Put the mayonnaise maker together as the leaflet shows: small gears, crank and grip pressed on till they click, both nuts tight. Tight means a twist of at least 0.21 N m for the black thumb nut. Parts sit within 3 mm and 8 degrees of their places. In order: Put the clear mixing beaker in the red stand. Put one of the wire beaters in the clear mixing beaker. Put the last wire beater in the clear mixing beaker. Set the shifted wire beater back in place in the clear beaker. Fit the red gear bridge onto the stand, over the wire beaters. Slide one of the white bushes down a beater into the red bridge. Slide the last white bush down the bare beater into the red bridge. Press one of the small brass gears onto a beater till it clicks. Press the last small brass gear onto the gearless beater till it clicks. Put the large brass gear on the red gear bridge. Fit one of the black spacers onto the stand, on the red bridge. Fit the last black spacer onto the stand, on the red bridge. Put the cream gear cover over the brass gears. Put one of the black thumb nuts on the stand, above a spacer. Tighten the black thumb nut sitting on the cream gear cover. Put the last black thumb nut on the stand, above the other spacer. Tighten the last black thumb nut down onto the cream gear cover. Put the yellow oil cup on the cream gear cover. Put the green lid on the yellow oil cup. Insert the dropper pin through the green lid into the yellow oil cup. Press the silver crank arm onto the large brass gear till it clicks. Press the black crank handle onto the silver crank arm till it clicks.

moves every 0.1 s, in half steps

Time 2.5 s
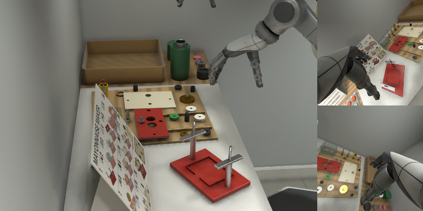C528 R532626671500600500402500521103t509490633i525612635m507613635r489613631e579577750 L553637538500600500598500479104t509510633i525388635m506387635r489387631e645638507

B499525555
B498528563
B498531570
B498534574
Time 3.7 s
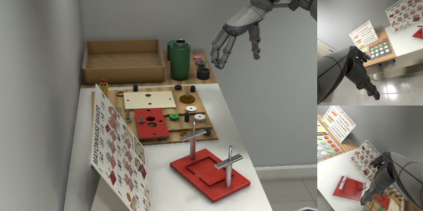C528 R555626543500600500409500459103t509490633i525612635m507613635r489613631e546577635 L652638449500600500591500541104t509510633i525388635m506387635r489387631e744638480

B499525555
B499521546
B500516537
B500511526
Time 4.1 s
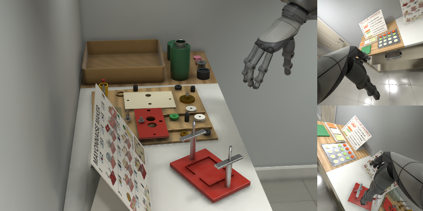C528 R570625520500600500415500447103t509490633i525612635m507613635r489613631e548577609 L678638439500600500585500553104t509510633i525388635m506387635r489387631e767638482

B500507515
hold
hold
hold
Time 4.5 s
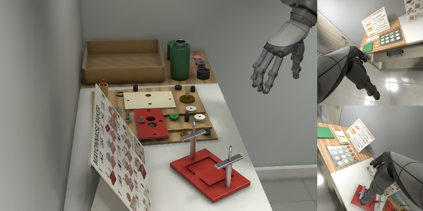C528 R574625515500600500417500444103t509490633i525612635m507613635r489613631e549578604 L685637438500600500583500556104t509510633i525388635m506387635r489387631e771637483

hold
hold
hold
hold
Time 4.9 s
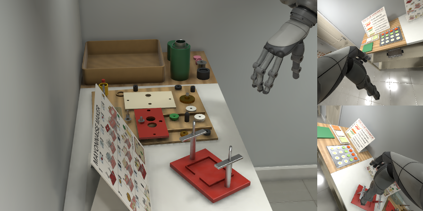C528 R575625514500600500417500444103t509490633i525612635m507613635r489613631e550577603 L686638437500600500583500556104t509510633i525388635m506387635r489387631e771638483

hold
L479500514500508500500t500499500i500501500m500501500r500501500
L456506524500516500500t501496501i500504501m500505500r500505500
L431510532500524500500t501493500i500507500m500508500r500508500
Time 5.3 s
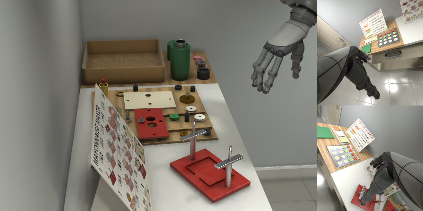C528 R575625515500600500417500444103t509490633i525612635m507613635r489613631e549577604 L681638440500600501586499551103t509508633i525390635m506389635r489389631e769636482

L414514539500530500500t501491500i500509500m500510500r500510500
L404514545499534502500t502490500i500510500m500510500r500510500
L400514549499536502500t502490500i500510500m500510500r500510500
L400514549499536502500t502489500i500511500m500511500r500510500
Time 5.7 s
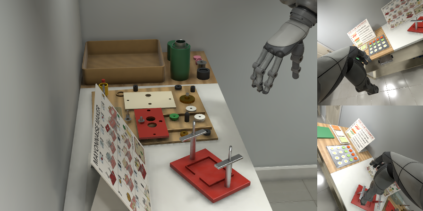C528 R574626515500600500417500444103t509490633i525612635m507613635r489613631e549577604 L661642448501600500596499529078t511496634i525402636m506402635r489402631e762629473

L400516549501536503500t502489500i500511500m500511500r500511500
L398516548500538504500t502489500i500510500m500511500r500511500
L401514547500536504500t502489500i500510500m500511500r500511500
L415512541500530504500t502490500i500511500m500511500r500511500
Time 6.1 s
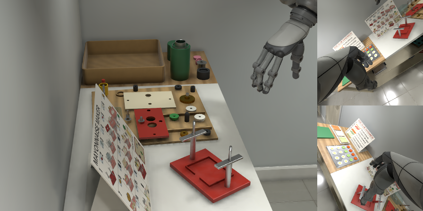C528 R574625515500600500417500444103t509490633i525612635m507613635r489613631e550577604 L640646457502600500600498503050t513482634i525416636m506416635r489416631e750611465

L431508532500524504500t501491501i500511500m500511500r500511500e442458472
L440508529502522505500t501492501i500511500m500510500r500511500e436544462
L425510535503528504500t501491500i500511500m500510500r500510500e407596449
L408516542501534503500i500506500m500505500r500505500e378606449
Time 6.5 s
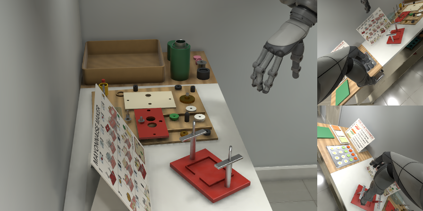C528 R575625515500600500417500444103t509490633i525612635m507613635r489613631e550577603 L625648464501600500599499484025t515471635i525430636m506430635r489430631e736614457

L396516547499536502500t501495500i500504500m500504500r500504500e366588459
L394514551499536502500t501497500m500502500
L398512553499536502500t500499500i500502500m500501500
L402514550499536502500t501489497i499507498m500504499
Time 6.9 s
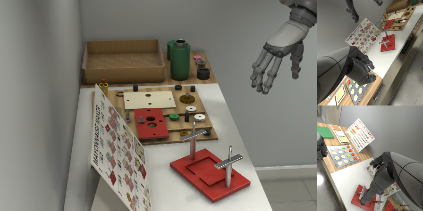C528 R574626515500600500417500444103t509490633i525612635m507613635r489613631e550577604 L603652473501600500591499459016t516466634i525434636m506434635r489434631e707629450

L403514546499536502500t500498500i500500499m500501500
L402516546499536502500i500498500
L402518546499536502500
L401520547499534502500m500499500
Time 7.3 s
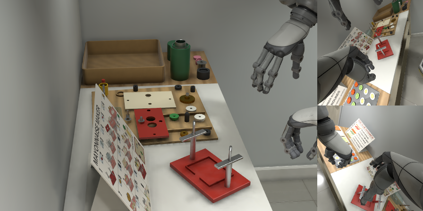C528 R575625514500600500417500444103t509490633i525612635m507613635r489613631e550577603 L582656482501600500577499436013t516464634i525435635m506435635r489434631e680635453

L409524545499532502500t500501500
L419530539501528503500
L446532526501520503500
L472532515499510502500
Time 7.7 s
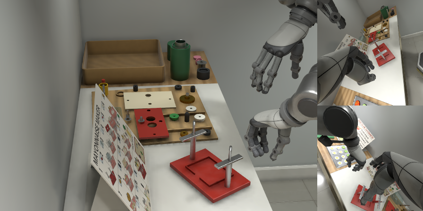C528 R574626515500600500417500444103t509490633i525612635m507613635r489613631e550577603 L565663490501600500562500421014t516464634i525434635m506434635r489434631e660638459

L491520504
hold
hold
L501498503499500502500
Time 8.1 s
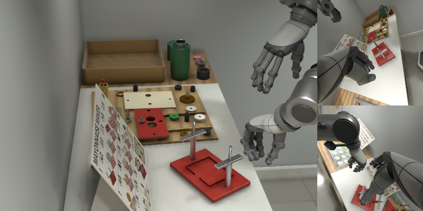C528 R575625515500600500417500444103t509490633i525612635m507613635r489613631e550577603 L563665491501600500561500420014t516465634i525434635m506434635r489434631e659639460

hold
R503500504499500497500
R511502501497500492500 L503498504
R522506500493502483500e493508505
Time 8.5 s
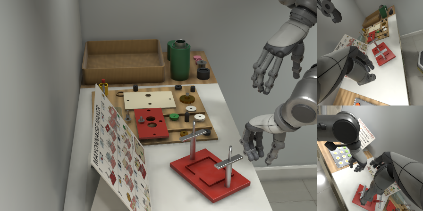C528 R575626514503600500417502444103t509490633i525612635m507613635r489613631e549578603 L563666491500600500560500420014t516465634i525434635m506434635r489434631e659639460

R537510499488504471500e489510512
R549512501484508458500e486516518
R563508501481512445500e482526522
R574498501481518433500e480528526
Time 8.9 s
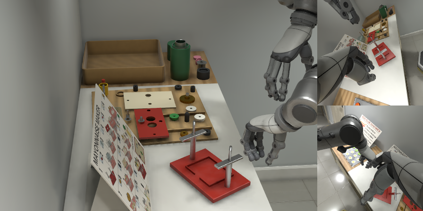C528 R586628513530595488417520448103t509490633i525612635m506613635r489613631e547580607 L563666491500600500560500420014t516465634i525434635m506434635r489434631e659639460

R582484498480524422500e477530531
R584466499480530408500e476534537
R580442499482538396500e474538545
R564420498489546383500e473546547
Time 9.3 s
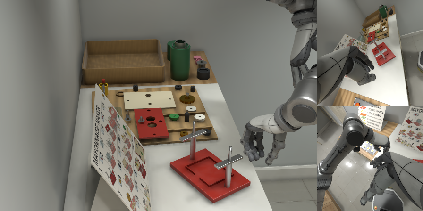C528 R606620511575557465434563459103t509490633i525612635m506613635r489613631e543585614 L563666491500600500560500420014t516465634i525434635m506434635r489434631e659639460

R539400494494554373500e474550550
R504384488502560363500e476548555
R461380484508564355500e477554556
R414388482516568348500e477558560
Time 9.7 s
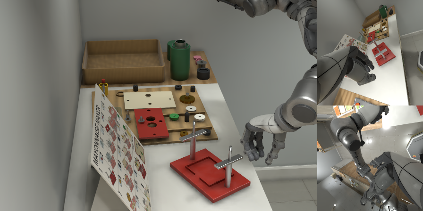C528 R608594506569481430502597476103t509490633i525612635m506613635r489613631e538592625 L563665491500600500560500420014t516465634i525434635m506434635r489434631e659639460

R370410486522570342500e482554565
R330444492524572339500
R300482502525574337500
R286518517522576338500
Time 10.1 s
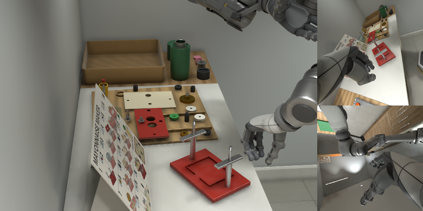C528 R570580503483464408581547466103t509490633i525612635m506613635r489613631e536600639 L563665491500600500560500420014t516465634i525434635m506434635r489434631e659639460

R286552537517578342500
R296580558513582346500
R317602578506584354500
R343618594503586364500
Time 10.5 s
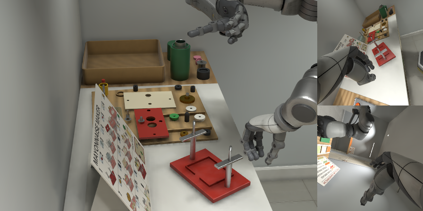C528 R525598514429530436554465423103t509490633i525612635m506613635r489613631e535606651 L563665491500600500560500420014t516465634i525434635m506434635r489434631e659639460

R374624608501586377500e504520545
R404624614501586390500e505512539
R432616618503584404500e505510534
R455606616504580419500e506504528
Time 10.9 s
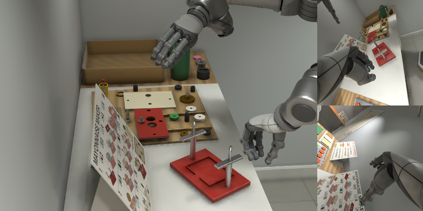C528 R504627539452584475466456417103t509490633i525612635m506613635r489613631e537610661 L563665491500600499560500420014t516465634i525434635m506434635r489434631e659639460

R474596610505576430500e505506525
R486580601507568443500e504504522
R498566589508560455500
R504552574510550464500
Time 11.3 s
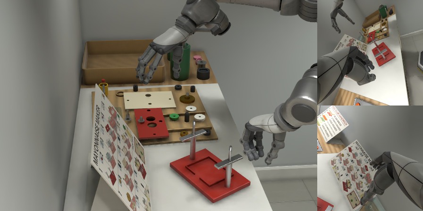C528 R501646561486599494417485446103t509490633i525612635m506613635r489613631e538610667 L563666491500600499560500420014t516465634i525434635m506434635r489434631e659639460

R508538558509538473500
R507524542508526481500
R507512526505516491500
hold
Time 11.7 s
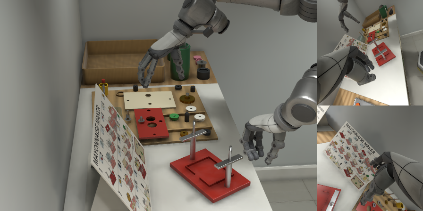C528 R502652570500600499407499464103t509490633i525612635m506613635r489613631e539611669 L563665491500600499560500420014t516465634i525434635m506434635r489434631e659639460

R504500502501502498500
hold
hold
hold
hold
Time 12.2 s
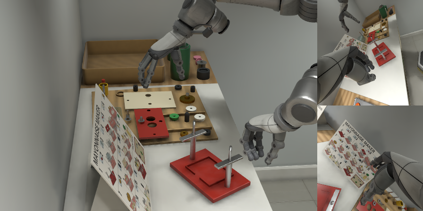C528 R502652571500600500406500465103t509490633i525612635m506613635r489613631e539611669 L563665491500600499560500420014t516465634i525434635m506434635r489434631e659639460

R504496502
R506494501
hold
hold
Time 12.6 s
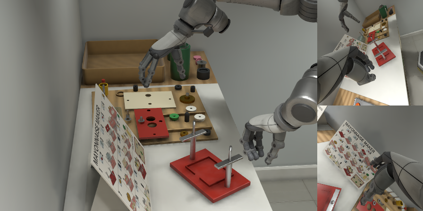C528 R503652571500600500406500465103t509490633i525612635m506613635r489613631e539610669 L563665491500600499560500420014t516465634i525434635m506434635r489434631e659639460

hold
R484508514502502501500
R465518527502504501500
R445530541500508500500 L502498501
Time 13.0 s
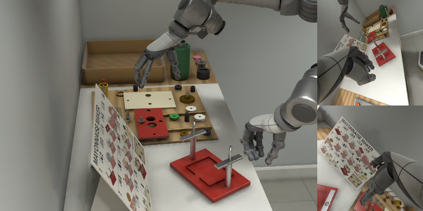C528 R499654573500600501406500466103t509490633i525612635m506613635r489613631e539611671 L563665491500600500560500420014t516465634i525434635m506434635r489434631e659639460

R430536551499510502500
R422542558499510502500
R418542561499510502500e502514517
R417542558499512502500e504514509
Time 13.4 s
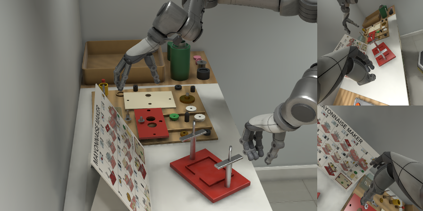C528 R480664586500600500403501474103t509490633i525612635m506613635r489613631e541614676 L563665491500600499560500420014t516465634i525434635m506434635r489434631e659639460

R419542559499512502500
R419546559499512502500
R422552558499512502500
R431564550501510503500
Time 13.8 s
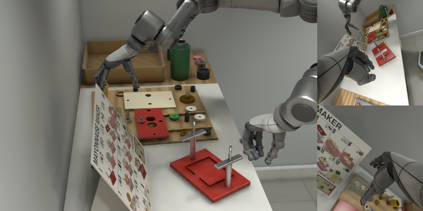C528 R463674598501600500402501482103t509490633i525612635m506613635r489613631e541618677 L563665491500600499560500420014t516465634i525434635m506434635r489434631e659639460

R442576542501508503500
R461584527
R481586515e496544478
R496570507501502503500
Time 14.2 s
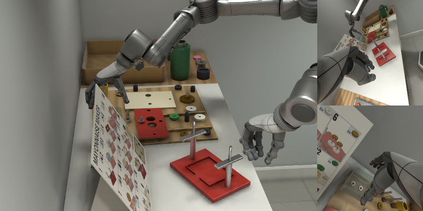C528 R455692604501600500401501485103t509490633i525612635m506613635r489613631e541627674 L563665491500600499560499420014t516465634i525434635m506434635r489434631e659639460

R502544501
R505522498
hold
R503498499
hold
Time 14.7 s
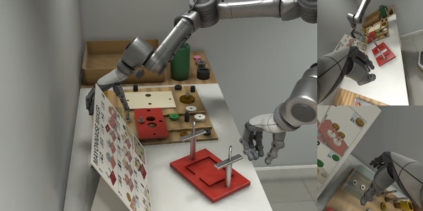C528 R455697604500600501401500485103t509490633i525612635m506613635r489613631e541630673 L563665491500600499560499420014t516465634i525434635m506434635r489434631e659639460

R503500499
R503512499
R503526499497500501500
R504536500
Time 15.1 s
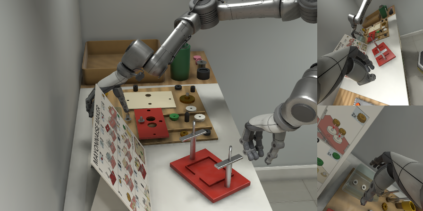C528 R455700604500600500401500486103t509490633i525612635m506613635r489613631e541632672 L563665491500600499560499420014t516465634i525434635m506434635r489434631e659639460

R504538500500500500500
R503532499
R503524499
R504514502
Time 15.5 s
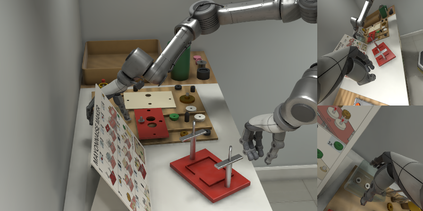C528 R455707604500600500401500485103t509490633i525612635m506613635r489613631e542636671 L563665491500600499560499420014t516465634i525434635m506434635r489434631e659639460

hold
hold
hold
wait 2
R504496497t500501500
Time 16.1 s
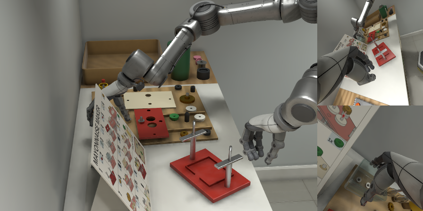C528 R455708604500600500401500486103t509489633i525613635m506613635r489613631e542637671 L563665491500600499560499420014t516465634i525434635m506434635r489434631e659639460

hold
hold
hold
Rt501505501i500498501m500498500r500498500
Rt501508501i500495501m500495500r500495500
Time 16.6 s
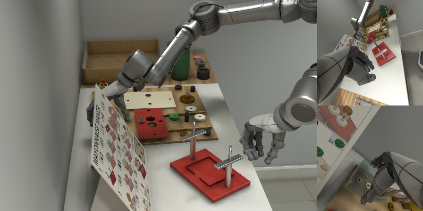C528 R455708603500600500401500486102t509493633i525611635m506612635r489612631e542637671 L563665491500600499560499420014t516465634i525434635m506434635r489434631e659639460

R502498501t502510501m500492500r500492500
Rt500500501i500502499m500490500r500490500
Rm500489500r500489500
Rt501514501i500499500m500499500r500499500
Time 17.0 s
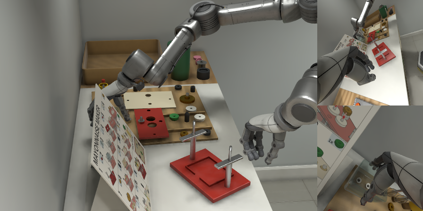C528 R455708603500600500401500486099t509490633i525610636m506600635r489600631e542637671 L563665491500600499560500420014t516465634i525434635m506434635r489434631e659639460

Rt503539501i499487503m500497500r500503500
R503498499t504556495i499475504m500491500
Rt504555492i498469503m500488499r500500501
Rt503553492r500496500
Rt503553492r500493500
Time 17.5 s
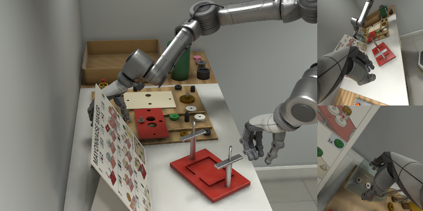C528 R455708604500600500401500486088t510499634i526608636m507600635r489601632e542637671 L563665491500600499560499420014t516465634i525434635m506434635r489434631e659639460

Rt503553493r500496500
Rt503554493r500504500
R503494499t503554493
R503474499t503554493m500489500
R503448499t503554493r500493500
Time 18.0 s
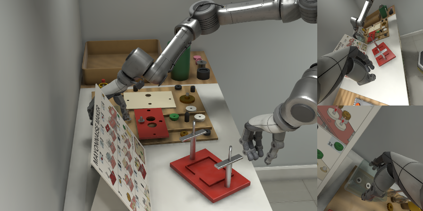C528 R455705603500600500401500486088t510499634i526608636m507600635r489604632e542636671 L563666491500600499560499420014t516465634i525434635m506434635r489434631e659639460

R504418502t503554493e491454504
R504396502t503554492r500497500
R504382500t503554492r500505500
R505380498t503554492
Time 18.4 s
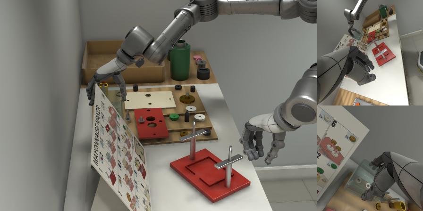C528 R455687603499600500401499486088t510499634i526608636m507600636r489602632e541626675 L563665491500600499560499420014t516465634i525434635m506434635r489434631e659639460

R506382497t503554492m499490499r500502500
R507382495t503554493r500493500e494444495
R516382490500498500500t503554493
R525384486500496500500t503554492r500498500
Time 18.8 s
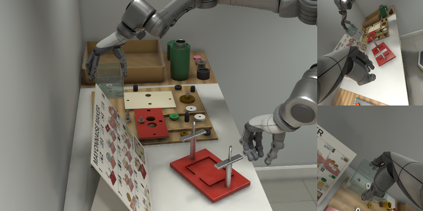C528 R457660602499600500401499485088t510499634i526608636m507600636r489600631e541614676 L563666491500600499560499420014t516465634i525434635m506434635r489434631e659640460

R541390474500494500500t503554492r500504500
R556406466501492498500t503554492
R573432455501488498500t503554492r500502500
R588460444500486500500t503554492r500493500e498482495
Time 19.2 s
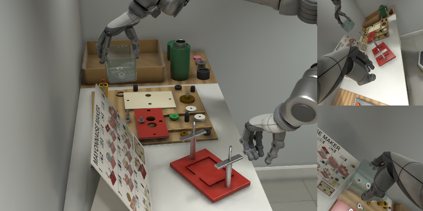C528 R467645596500600500402499479088t510499634i526608636m507600636r489604632e542606677 L563665491500600499560499420014t516465634i525434635m506434635r489434631e659640460

R596486437500484500500t503554493e496492491
R599502437501484498500t503554493r501500500e494498486
R600510437499484497500t503554492r500504500
R599510437499484497500t503554492
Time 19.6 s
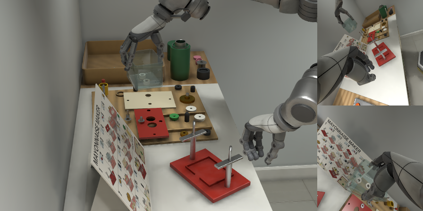C528 R490644581499600499406499467088t510499634i526608636m506600636r489603632e541605676 L563666491500600499560499420014t516465634i525434635m506434635r489434631e659639460

R599508437501484498500t503554492r500499500
R599508437501486498500t503554493r500493500
R600508435498486499500t503554493r500494500
R599510437498484499500t503554492r500503500e486512454
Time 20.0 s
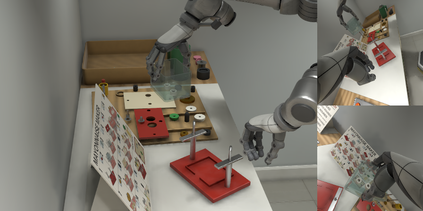C528 R510647568499600499409499458088t510499634i526608636m506600636r489601631e539608670 L563665491500600499560499420014t516465634i525434635m506434635r489434631e659639460

R600510439501484498500t503554492r500504500e486506445
R600516439501484498500t503554492
R591530442501486498500t502554492m500490499r500495500
R581548448500486500500t502554492r500492501
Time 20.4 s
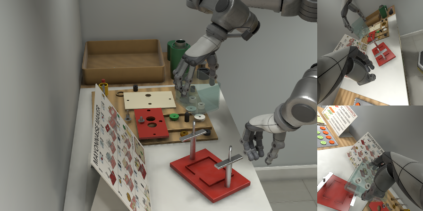C528 R529652555500600500415500448088t510499634i526608636m507600636r489601631e536611659 L563665491500600499560499420014t516465634i525434635m506434635r489434631e659639460

R563562461500490500500t502554493r500498500
R547568475499492497500t502554492r500504500
R532572485t502554492
R523576490500496500500t502554493r500501500e502546483
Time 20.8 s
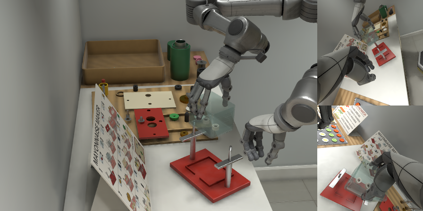C528 R538667550500600500417500444088t510499634i526608636m507600636r489604632e535621652 L563665491500600499560500420014t516465634i525434635m506434635r489434631e659639460

R515576492t502554493r500493500
R509578496t502554493
R505578498t502554493r500501500
R504578502t502554492r500504500
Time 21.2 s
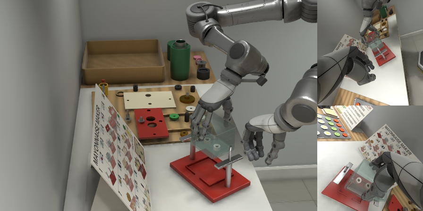C528 R540684549500600500418500443088t510499634i526608636m507600635r489602632e537632650 L563666491500600500560500420014t516465634i525434635m506434635r489434631e659639460

R504578502t502554492
R503576504t502554493r500497500e511546501
R503560504t502554493r500493500e509534500
R502542501t502554493r500495500e507526499
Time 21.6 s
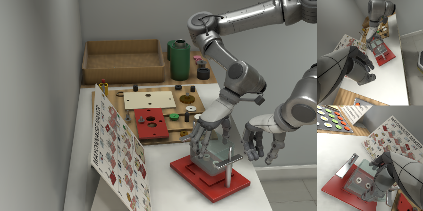C528 R540699549500600500418500443088t510499634i526608636m507600635r489601631e539641650 L563665491500600499560500420014t516465634i525434635m506434635r489434631e659639460

R502520501t502554492r500504500e504512497
Rt502554492
Rt502554493r500503500
Rt502554493r500493500
R502498501t502554493
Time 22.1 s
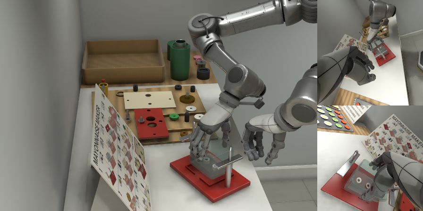C528 R540701549500600500418500443088t510499634i526608636m507600635r489602632e539643650 L563665491500600499560500420014t516465634i525434635m506434635r489434631e659639460

Rt502554493r500498500
Rt502554492r500504500
R501498503t502554492
Rt502554493r500502500
